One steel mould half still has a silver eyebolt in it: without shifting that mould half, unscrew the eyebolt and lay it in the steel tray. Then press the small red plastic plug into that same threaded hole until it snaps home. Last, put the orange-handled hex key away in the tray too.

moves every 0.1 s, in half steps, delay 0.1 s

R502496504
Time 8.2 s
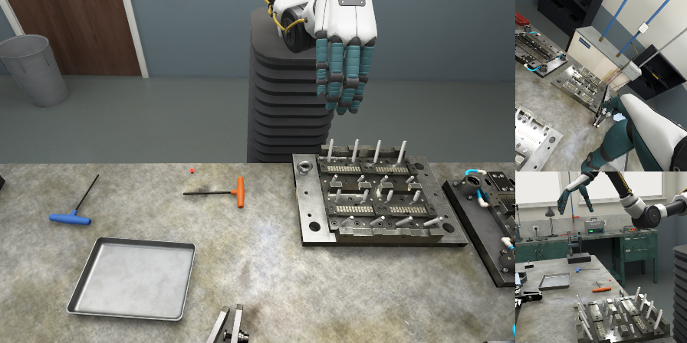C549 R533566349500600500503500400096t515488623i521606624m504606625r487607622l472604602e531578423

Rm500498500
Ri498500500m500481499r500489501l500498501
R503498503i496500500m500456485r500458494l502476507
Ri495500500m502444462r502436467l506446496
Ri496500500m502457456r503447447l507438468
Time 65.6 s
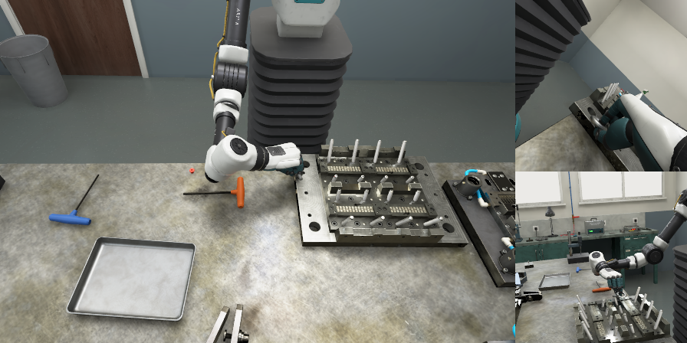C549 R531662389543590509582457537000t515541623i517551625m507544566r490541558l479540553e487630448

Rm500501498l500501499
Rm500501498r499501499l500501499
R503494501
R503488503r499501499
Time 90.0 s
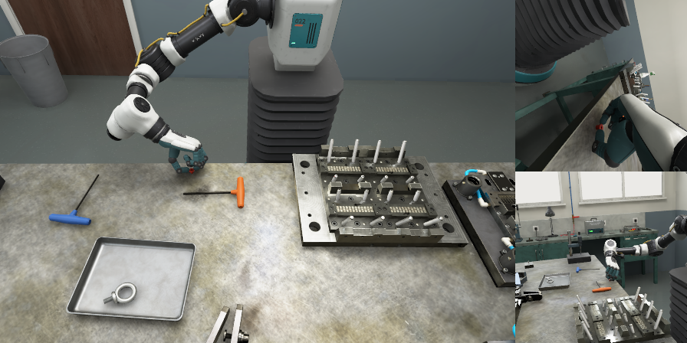C549 R462670392518587455595497531003t518533606i519558607m506543571r490540564l479539557e426636478

Rm500500498
Rr500501499
R503496501i500498499
R503492501
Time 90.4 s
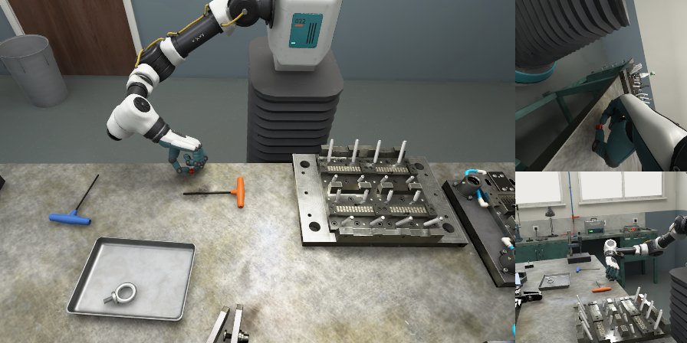C549 R462670392518587455595497531002t518534606i519559608m506543569r490541562l479540555e426636478

R503486501
R503480501
R503480501
hold
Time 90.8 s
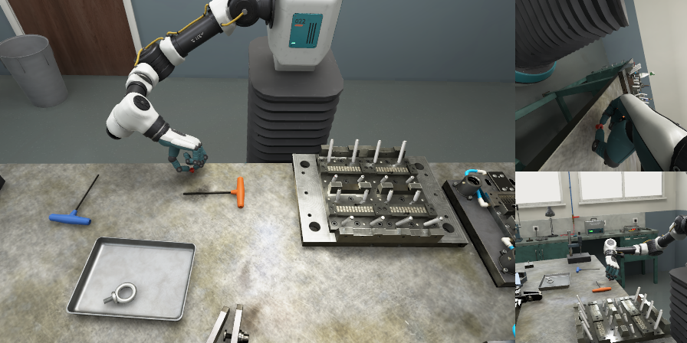C549 R462669392518587455595497531002t518534606i518558608m506543569r491541561l479540555e425635478

hold
hold
R501502502
R501508502
R501510502
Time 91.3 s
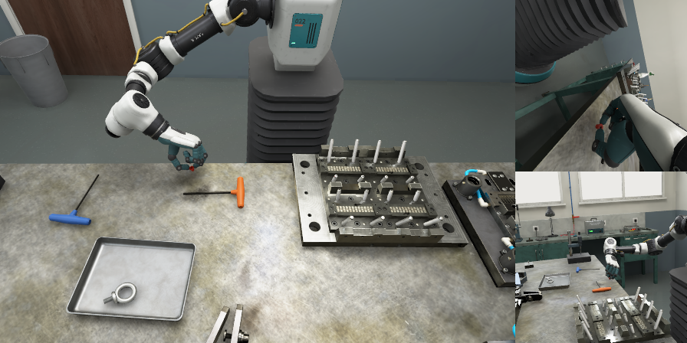C549 R462667392518587455595497531002t518534606i518558608m506543569r491541561l479540555e425635478

R503508501
R503506501
hold
hold
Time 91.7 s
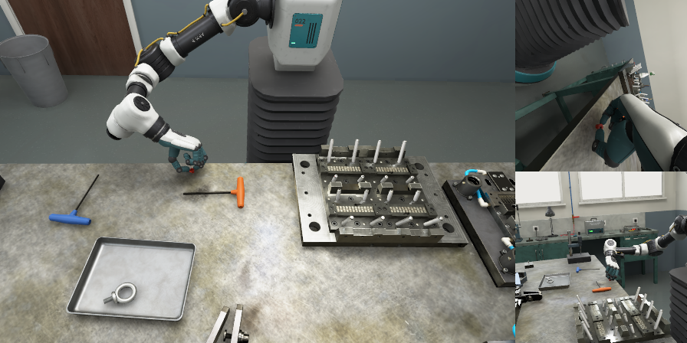C549 R462670392518587455595497531002t518534606i518558608m506543569r491541561l479540555e426636478

hold
Rt500501500
Rt501500500i500499500
Rt500498500i500502500
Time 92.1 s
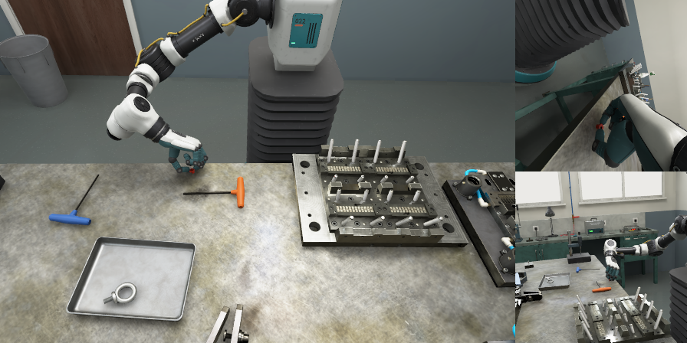C549 R462670392518587455595497531002t518534606i518558608m506543569r491541561l479540555e426636478

Rt500495501i499505500
hold
R503498501t500498500m500500501r500500501l500500501
Ri500502500m500500502r500500502l500500502
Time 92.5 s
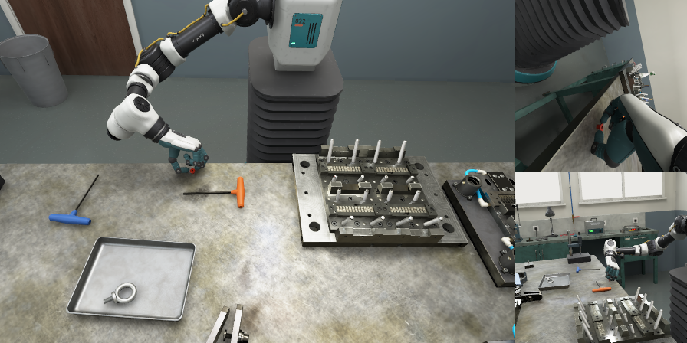C549 R462670392518587455595497531008t518530607i518562608m506543569r491541561l479540555e426636478

Rm500499503r500499503
Rm500499503r500500502l500500502
Rm500500504r499500502
Rr499500502l500500501
Rl500499501
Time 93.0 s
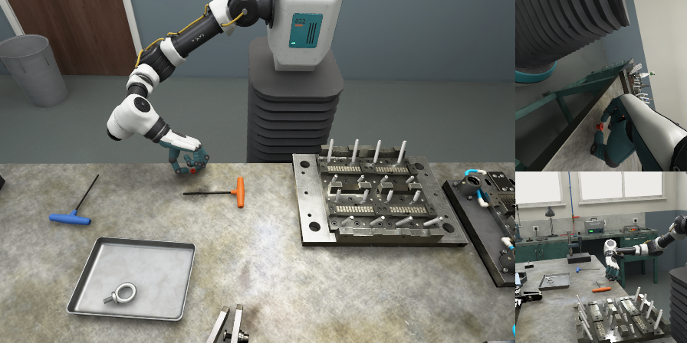C549 R462670392518587455595497531009t518530606i518564608m506542572r490540564l479540558e426636478

Rr500500501
hold
R504496498501498497500l501500501
R507494497502496495500
hold
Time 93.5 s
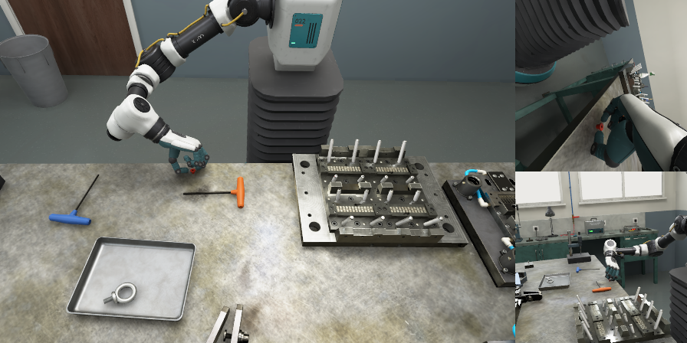C549 R462670392519587455595496532009t518530606i518564608m506543574r490540566l479539559e426637478

hold
R503498501500500500500
hold
hold
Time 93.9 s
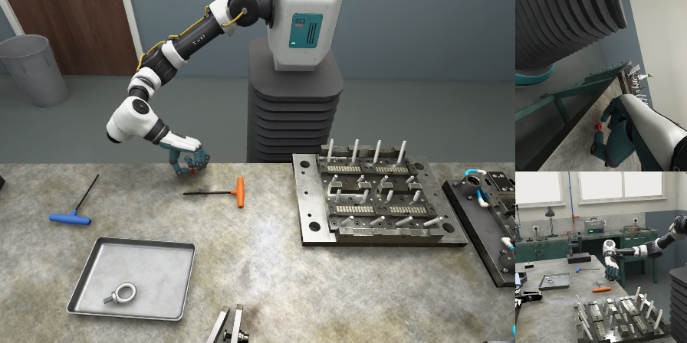C549 R463670391521587456594494533009t518530606i518564608m506543574r490540566l479539560e427638476

R501496502t499505500i500495500
hold
hold
Rt500502500i500495500
Rt500497500i500499499
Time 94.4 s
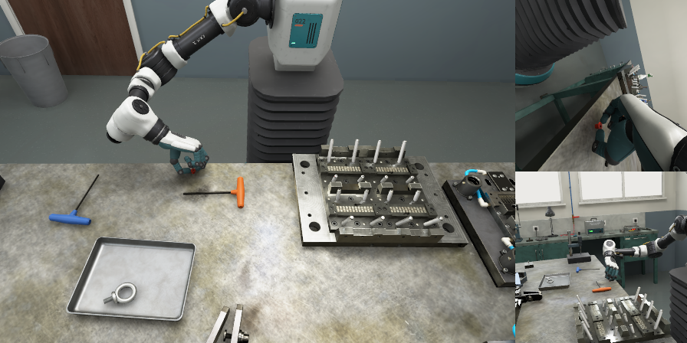C549 R462670391521587456594494533003t517534606i518560608m506543574r490540566l479539560e427638476

Rt501499499i501498498m500501498r500500498l500500498
Rm500500497r500500497
Rt500502499i500497499m500500497l500500497
Rm500500497r500500497
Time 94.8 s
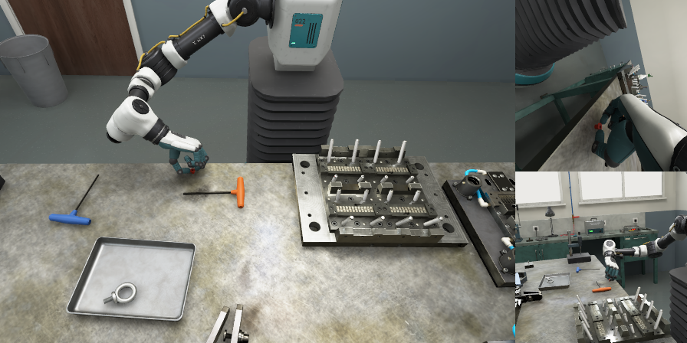C549 R462670391521587456594494533004t518533606i519559607m506544573r490540564l479539558e427638476

Rm500500497r500501498l500501498
Rr500501498
hold
R501494502
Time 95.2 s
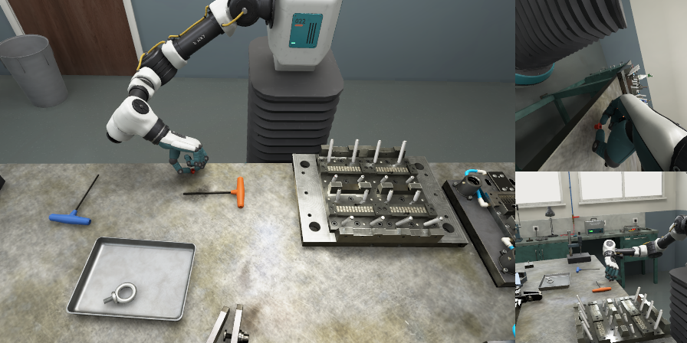C549 R462670391521587456594494533002t517534606i518558607m506543569r490541561l478540556e427638476

R501490502
R503484501
R503480501
R503482501i500498500
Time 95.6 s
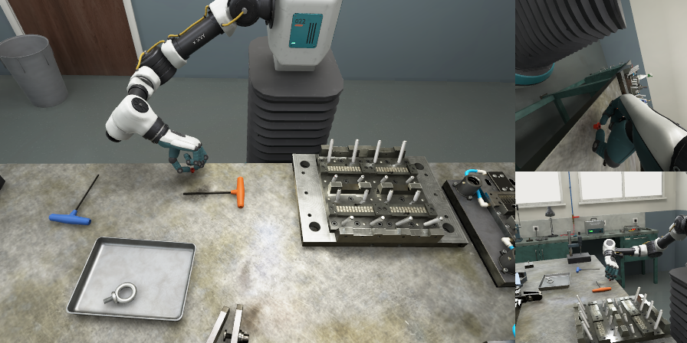C549 R462668391521587456594494533002t517534606i518558607m506543569r490541561l478540556e427638476

hold
Rt501501500
Rt501502500i501497499
hold
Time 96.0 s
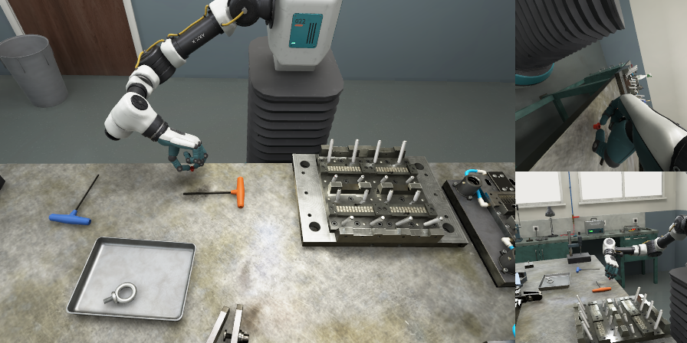C549 R462667391521587456594494533002t518534606i518557608m506543569r490541561l478540556e426637476

R508494499
R519486494
R538476486
R554468478499498498500
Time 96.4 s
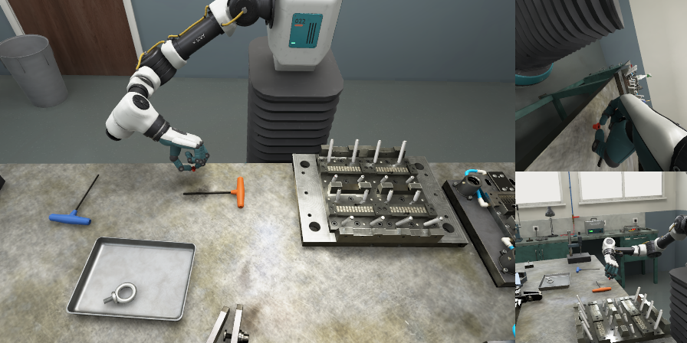C549 R464666390521587456594494533002t518533607i519557608m506543569r490541561l478540556e427638475

R572464474
R587464475499496498500
R599470483
R605478491499496498500
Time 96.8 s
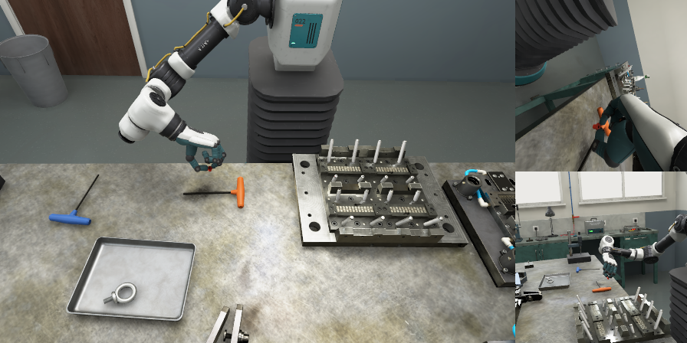C549 R478660385522587456594493534002t518533607i519557608m506543569r490541561l478540556e435644467

R608486500499496498500
R610492504499496498500
R613494505499496498500
R611494506499496498500
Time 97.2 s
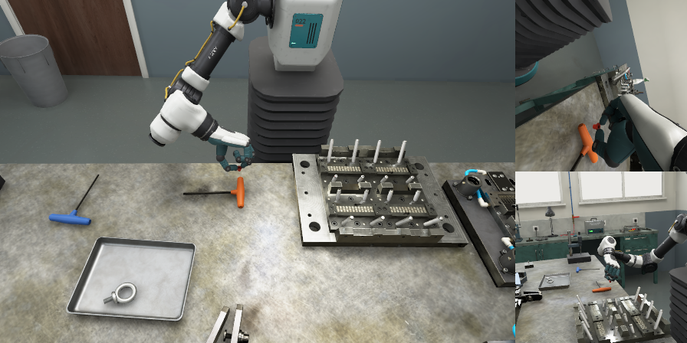C549 R498658385524587456593493536002t518533607i519557608m506543569r490541561l478540556e448654458

R612494508499496498500
R612494508501496497500
R607496507
R596498508499496498500
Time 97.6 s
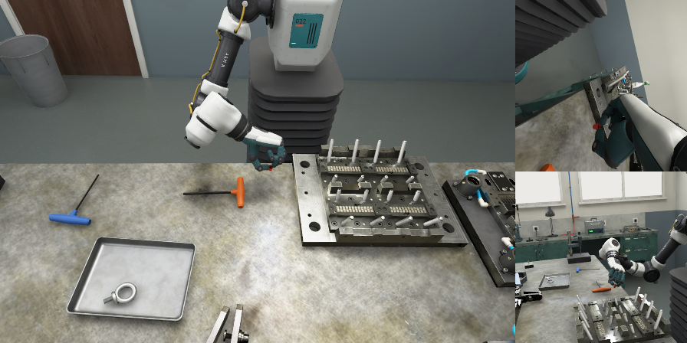C549 R519658386526586457592492539002t518533607i519557608m506543569r490541561l478540556e467662453

R584504508
R576508512
R566510512500498500500
R550510512
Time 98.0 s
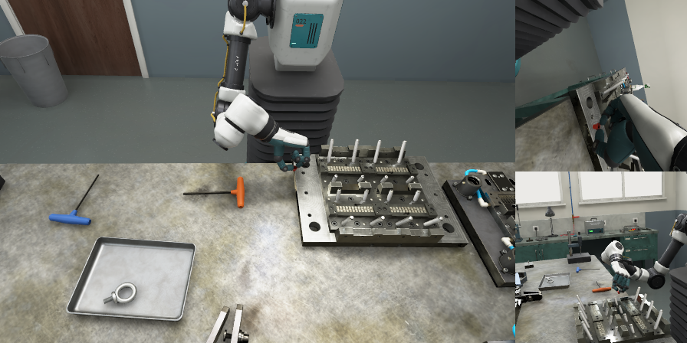C549 R535659387527586457591491540002t518533607i519557608m506543569r490541561l478540556e485666451

R533504506
hold
R505498502
hold
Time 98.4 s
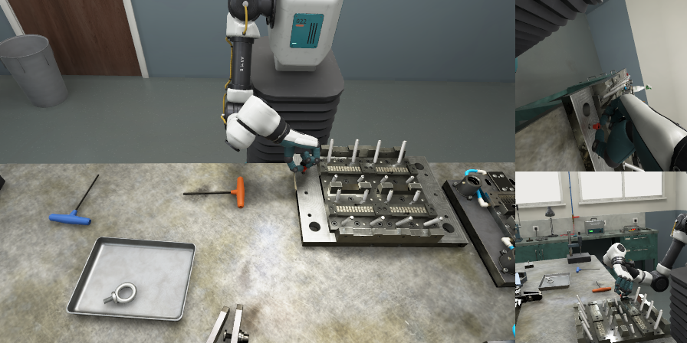C549 R540660388527586457591491541002t518533607i519557608m506543569r490541561l478540556e492667453

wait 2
R503500503496500502500
R502502504493500503500
R502504506489500505500
R502504506489500505500
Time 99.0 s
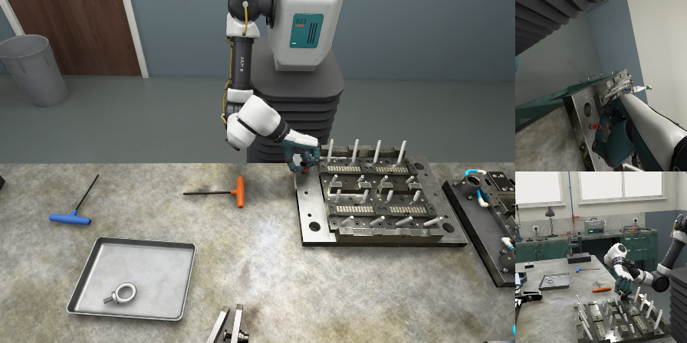C549 R540661388526585455591493541002t518533607i519557608m506543569r490541561l478540556e493668454

R503506503
R503506501496500502500
hold
hold
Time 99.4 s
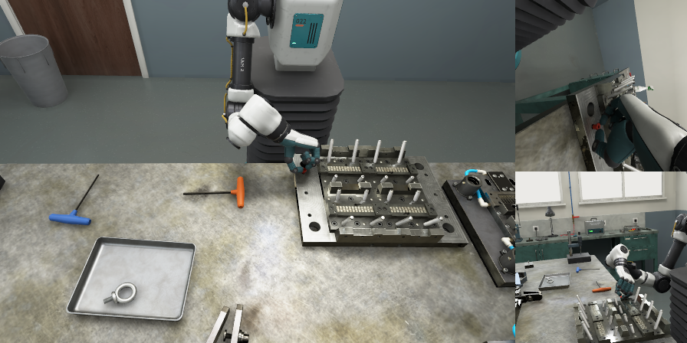C549 R540663388525584451591497541002t518533607i519557608m506543569r490541561l478540556e493669456

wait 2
R502498504
R503500503
hold
R503500501
R501502502
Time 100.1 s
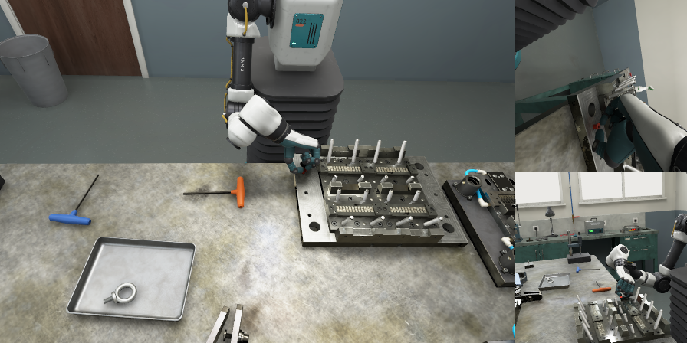C549 R540663388525584451591497541002t518533607i519557608m506543569r490541561l478540556e493669456

hold
R501502502
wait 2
R500498500
R500494500
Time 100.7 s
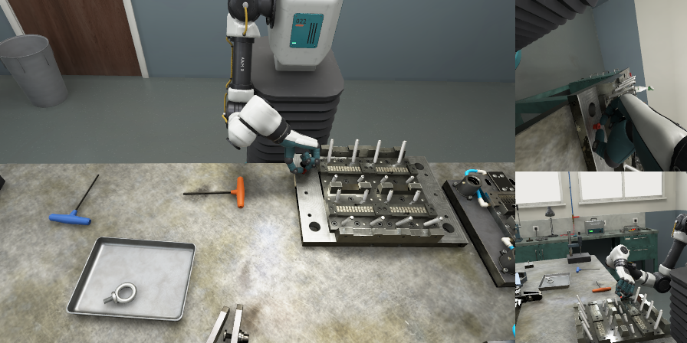C549 R540663388525584451591497541002t517534606i519557608m506543569r490541561l478540556e493669456

hold
hold
R502498504
R502500504
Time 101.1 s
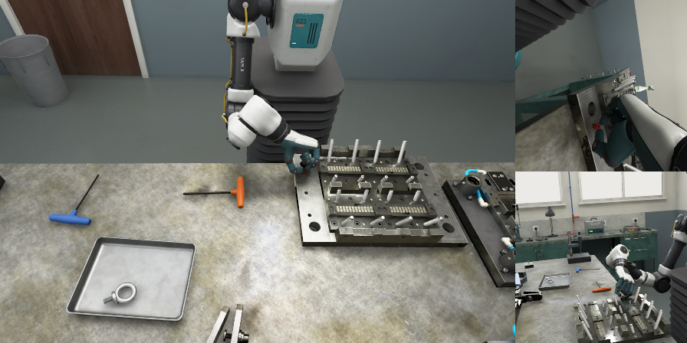C549 R540663388525584451591497541002t518533607i519557608m506543569r490541561l478540556e493669456

hold
R503502501
hold
hold
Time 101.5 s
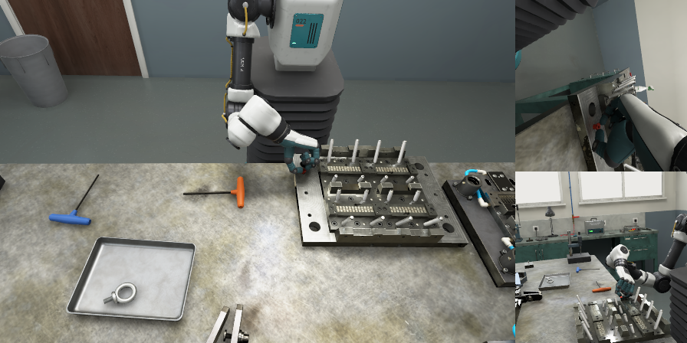C549 R540663388525584451591497541002t518534607i519557608m506543569r490541561l478540556e493669456

hold
R501502502
hold
R501504502
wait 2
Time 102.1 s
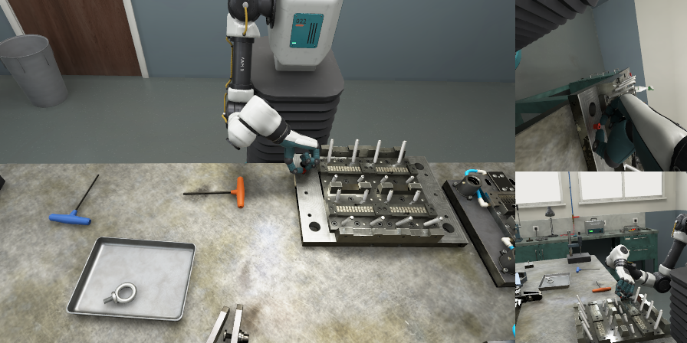C549 R540663388525584451591497541002t517534606i519557608m506543569r490541561l478540556e493669456

R501500502
R501496502
R503494501
R503492501
hold
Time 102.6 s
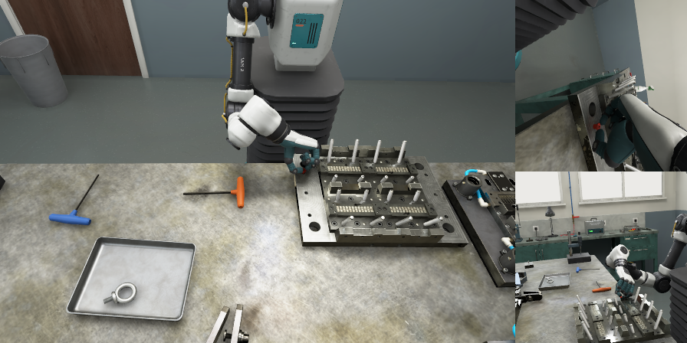C549 R540663388525584451591497541002t518534607i519557608m506543569r490541561l478540556e493669456

hold
R503498501
R503500501
hold
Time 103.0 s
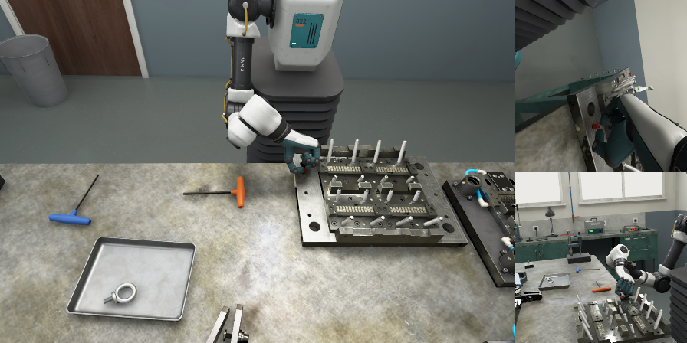C549 R540663388525584451591497541002t518533607i519557608m506543569r490541561l478540556e493669456

hold
hold
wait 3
R503500501
hold
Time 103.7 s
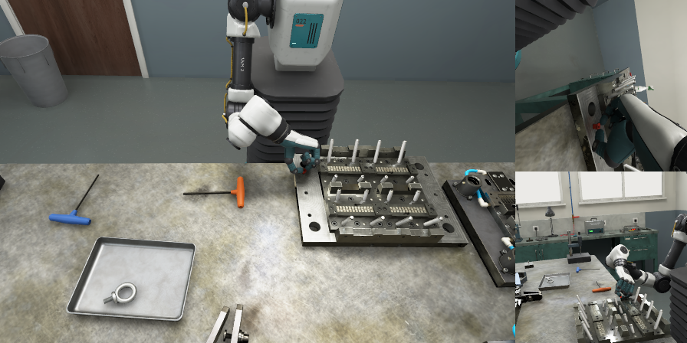C549 R540663388525584451591497541002t518533607i519557608m506543569r490541561l478540556e493669456

hold
R501500502
hold
R501502502
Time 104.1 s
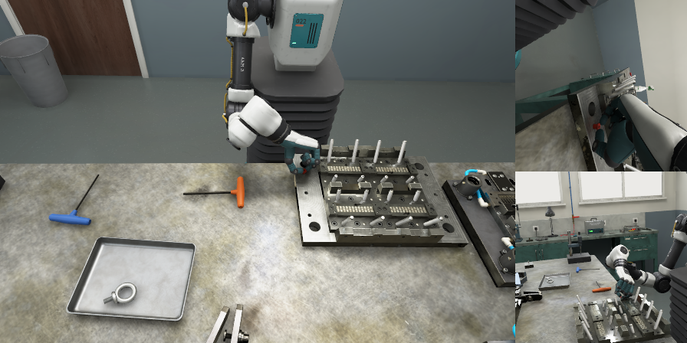C549 R540663388525584451591497541002t518534607i519557608m506543569r490541561l478540556e493669456

hold
hold
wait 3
R501502502
hold
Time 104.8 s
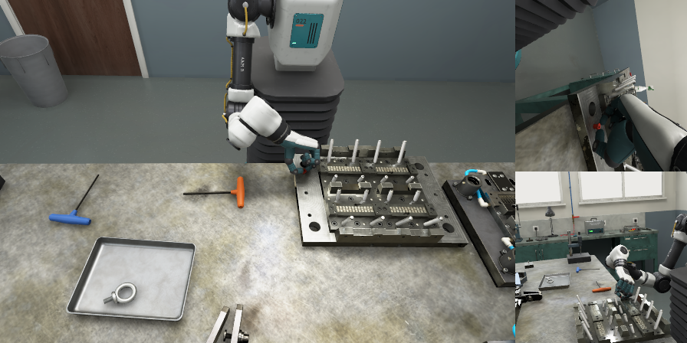C549 R540663388525584451591497541002t517534606i519557608m506543569r490541561l478540556e493669456

hold
R502502504
hold
hold
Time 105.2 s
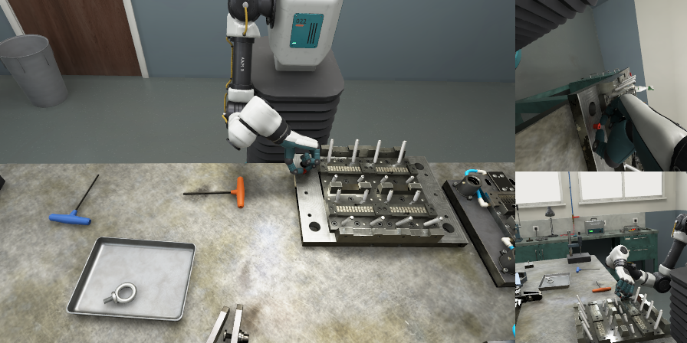C549 R540663388525584451591497541002t517534606i519557608m506543569r490541561l478540556e493669456

R501500502
R501498502
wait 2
R501498502
hold
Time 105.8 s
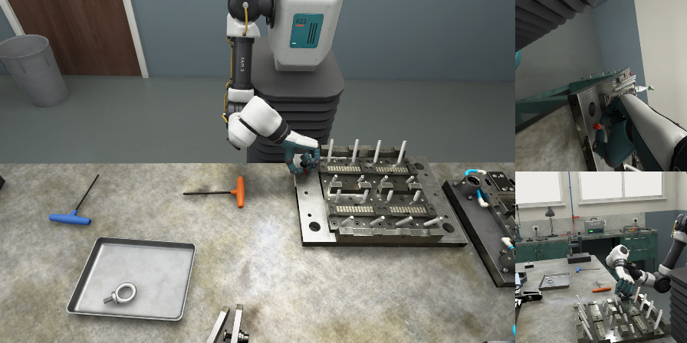C549 R540663388525584451591497541002t517534607i519557608m506543569r490541561l478540556e493669456

hold
R503500501
hold
hold
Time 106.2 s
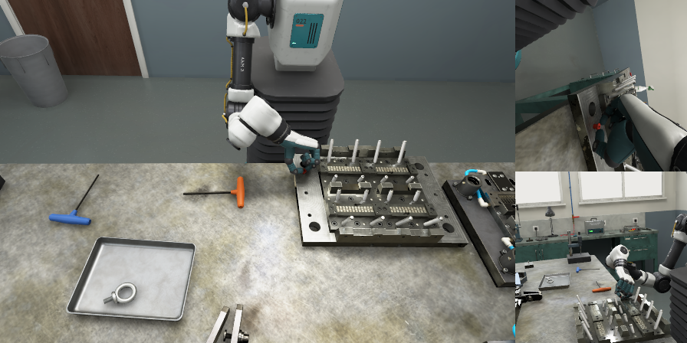C549 R540663388525584451591497541002t517534607i519557608m506543569r490541561l478540556e493669456

R501500502
hold
hold
hold
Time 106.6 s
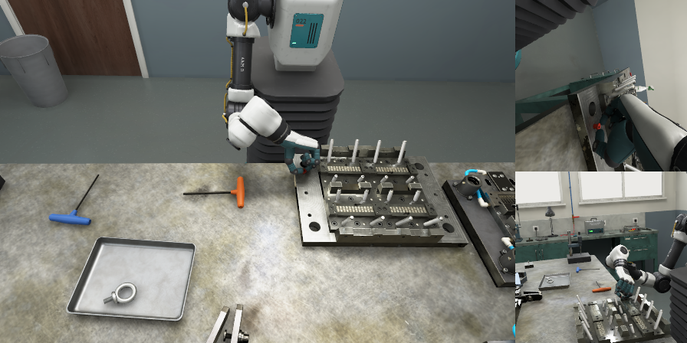C549 R540663388525584451591497541002t517534607i519557608m506543569r490541561l478540556e493669456

hold
R502500504
hold
R500500504
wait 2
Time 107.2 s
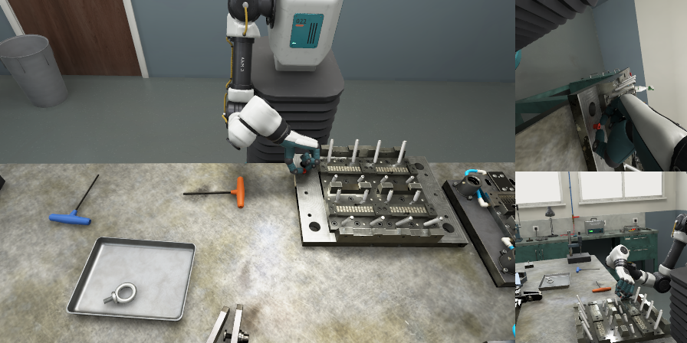C549 R540663388525584451591497541002t517534607i519557608m506543569r490541561l478540556e493669456

hold
hold
R501498502
hold
R503498501
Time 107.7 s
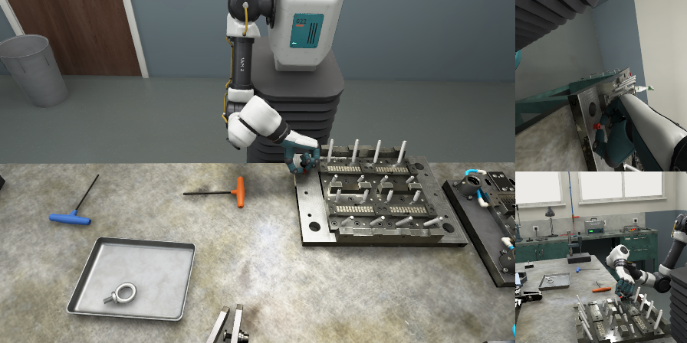C549 R540663388525584451591497541002t517534607i519557608m506543569r490541561l478540556e493669456

R502498499
hold
hold
R503500501
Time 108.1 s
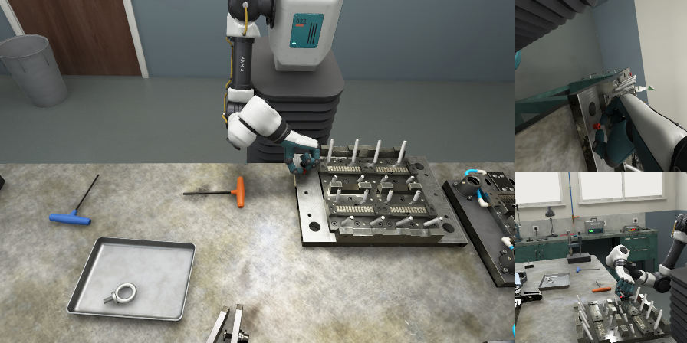C549 R540663388525584451591497541002t518534607i519557608m506543569r490541561l478540556e493669456

hold
hold
R501500502
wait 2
Rt500501499i500499499
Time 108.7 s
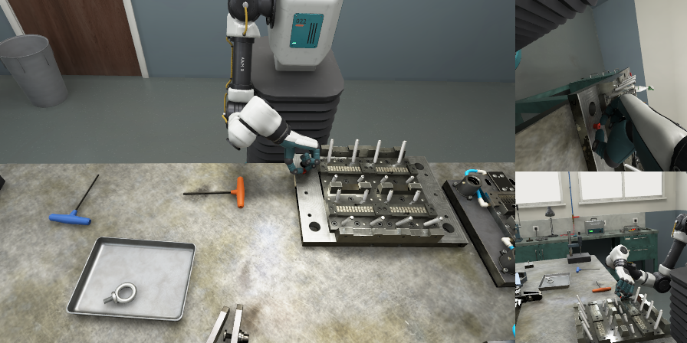C549 R540663388525584451591497541002t518534606i519557608m506543569r490541561l478540556e493669456

Rt500499500i500499500
Rt500498500i500502500
Rt500495500i500504500
Rt500495500i500505500
Rt500498500
Ri499503500m500500502r500500502l500500501
Rm500500504l500500502
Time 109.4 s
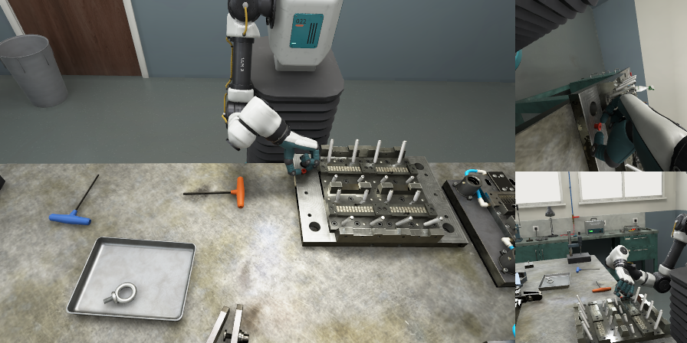C549 R540664388525584451591497541009t518529606i519562608m506543569r490541561l478540556e493669456

R503490501m500500504r500499503
R503478501m500500503r500500502l500500502
R503470501m500500502r500500502
R502468504502504499500r500500502
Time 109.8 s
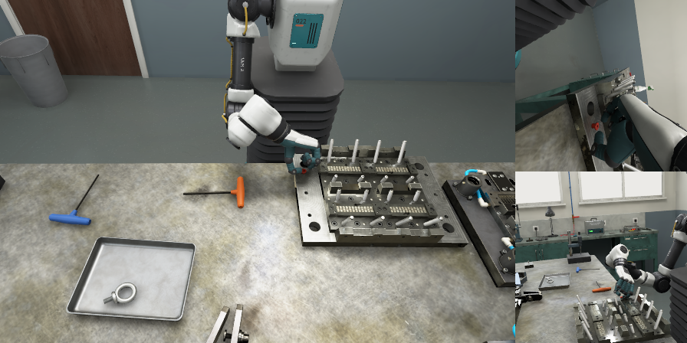C549 R540662388525584451591497541009t518529606i518564608m506543573r490540564l478540558e493669456

R502474504506510500500l500499501
R500478504512518497500
R497484503516526498500
R495486504521532498500l501499501
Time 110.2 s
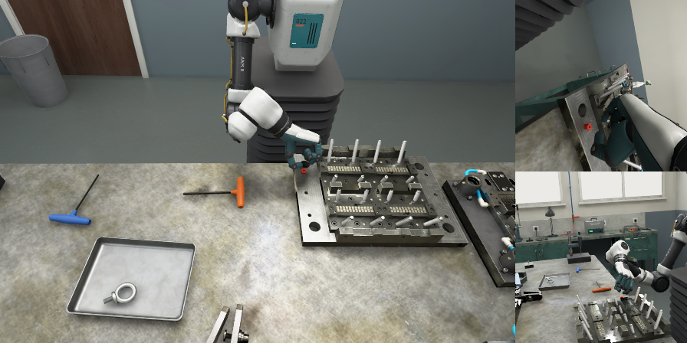C549 R540657388522586454594494534009t518529606i518564608m506543574r490540566l478540559e493668453

R495488504523536497500
R498486505524536496500
R498488505524534496500
R497486503523534497500
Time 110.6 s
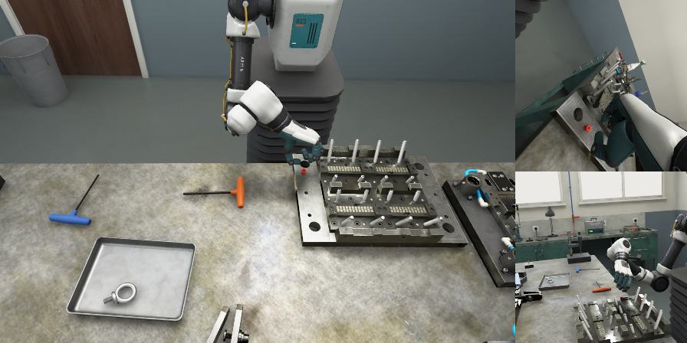C549 R538656389514592463599489510009t518529606i518564608m506543574r490540566l479539560e493667453

R497488503518530497500
R497490503514522498500
R499494503508512499500
R501496502504506500500
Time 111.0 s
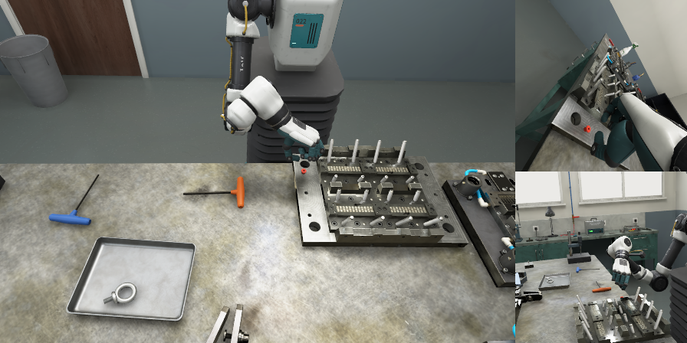C549 R537654390510595472599487491009t518529606i518564608m506543574r490540566l479539560e492667452

hold
R503496503500500500500
hold
Ri500501500
Rt513507502i499506504m500500506r500500501
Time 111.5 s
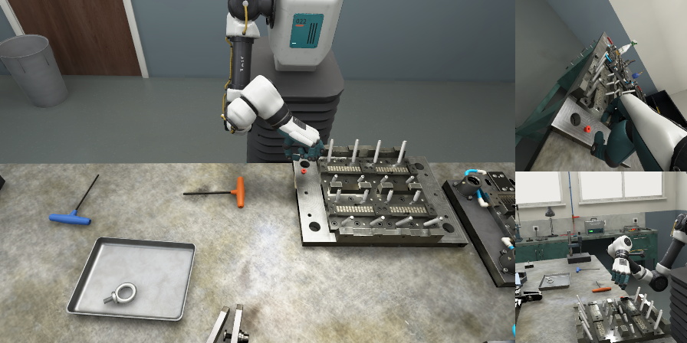C549 R537654390510596473599487490009t518529606i518564608m506543574r490540566l479539560e492667452

R501498502t535523500i497531511m498511531r499500517l500500505
Rt546541489i504563501m497553551r496527548l496508529
Rt536553475i507566489m498597531r492578547l488541544
Rt509555467m500599498r493599518l478575525
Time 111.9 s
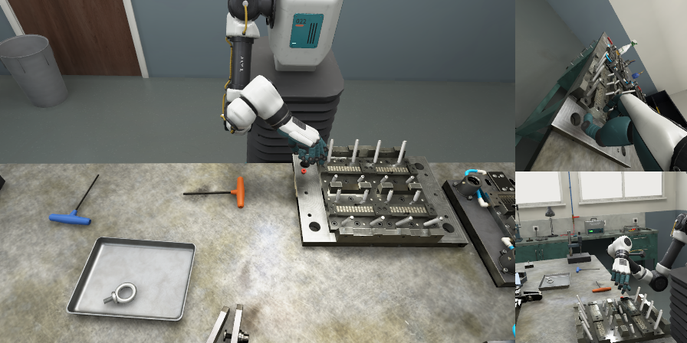C549 R537654390510596473599487490018t558556605i517609617m503568618r489548600l480541577e492667452

Rt491540473i507518488r496577489l483573501
Rt487521485i504508493m501515490l493539490
Rt496501500i499494506m500494505r500510492l499512492
Rt497486510i492464523m499457520r501483510l500495503
